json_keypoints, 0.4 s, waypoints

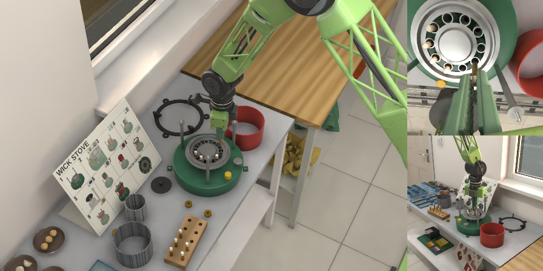R 784 -87 134, 0 0 -100, 35 -94 0, 7. Base. Camera 246 925 1445, 33 -57 -75, -86 -51 0
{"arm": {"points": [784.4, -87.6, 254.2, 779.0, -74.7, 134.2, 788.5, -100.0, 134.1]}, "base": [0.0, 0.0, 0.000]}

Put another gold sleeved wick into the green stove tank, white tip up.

{"arm": {"points": [784.5, -87.2, 239.8, 779.8, -75.6, 119.8, 788.3, -98.5, 119.7]}, "base": [0.0, 0.2, 0.000]}
